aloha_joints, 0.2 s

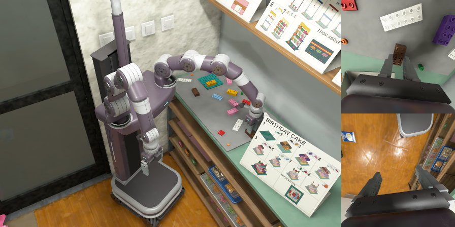R joints 14 14 23 127 0 17 -14, 326 -254 965, 0 0 -100, 0 100 0, 94. L joints 15 64 6 64 0 45 -33, 567 323 874, 1 0 -100, 31 95 1, 29. Torso joints 752. Base. Camera 977 -924 2231, -44 56 -70, 79 61 -2
[0.258, 1.119, 0.111, 1.121, -0.004, 0.782, -0.573, 0.31, 0.243, 0.236, 0.394, 2.209, 0.002, 0.303, -0.244, 1.00, 0.752, 0.000, 0.000, 0.000]

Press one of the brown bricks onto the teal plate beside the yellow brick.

[0.259, 1.135, 0.117, 1.114, -0.003, 0.768, -0.636, 0.31, 0.243, 0.236, 0.394, 2.209, 0.002, 0.303, -0.245, 1.00, 0.752, 0.000, 0.000, 0.000]
